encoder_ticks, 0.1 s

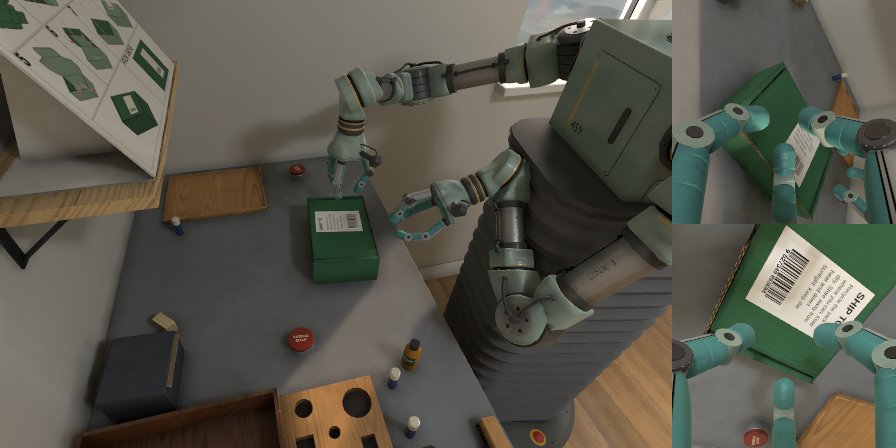R joints 63 28 -59 94 110 -127 93, 539 -142 145, 7 8 -99, 99 12 8, 51, tips 0 -33 147, 29 17 146, -29 17 147. L joints 27 5 -71 130 26 -152 -59, 431 15 169, 88 11 -47, 47 6 88, 27, tips 0 21 147, 19 -10 147, -19 -11 147. Torso joints 445. Base. Camera 589 594 696, -3 -74 -67, -100 3 2
2760,2370,1379,3120,3304,605,3109,51,0,-33,147,29,17,146,-29,17,147,2354,2110,1236,3528,2344,323,1378,27,0,21,147,19,-10,147,-19,-11,147,445,0,0,2048

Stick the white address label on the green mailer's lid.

2728,2475,1473,3181,3344,633,3027,51,0,-33,147,29,17,147,-29,17,147,2355,2110,1237,3527,2345,324,1378,27,0,21,147,19,-11,146,-19,-10,147,445,0,0,2048
